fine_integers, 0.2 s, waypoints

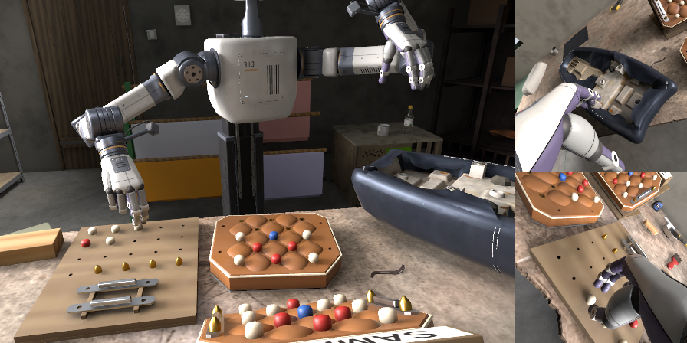R 474 -460 55, 0 0 -100, 99 17 0, 27, tips 15 26 124, 23 68 125, 6 68 126, -9 40 66, -21 39 59. L 541 189 311, 0 0 -100, -100 0 0, 96, tips 15 12 123, 21 -106 124, 4 -106 125, -13 -107 122, -28 -104 102. Base. Camera 1253 -477 436, -86 35 -36, 38 92 -2
47367,-45983,5494,-20222,-24014,-6,2749,1468,2566,12444,2348,6832,12549,617,6800,12563,-946,3985,6596,-2103,3935,5916,54072,18850,31067,22214,-22207,-4,9600,1511,1200,12309,2107,-10567,12423,400,-10621,12529,-1251,-10688,12155,-2812,-10439,10221,0,0,0

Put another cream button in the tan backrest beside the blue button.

47368,-45984,3794,-20226,-24026,-15,2745,1469,2507,12443,2290,6879,12564,618,6852,12584,-949,3991,6602,-2085,3933,5924,54105,18863,31044,22212,-22203,-5,9600,1511,1198,12309,2107,-10567,12423,400,-10621,12529,-1251,-10688,12155,-2812,-10439,10221,-2,-5,0
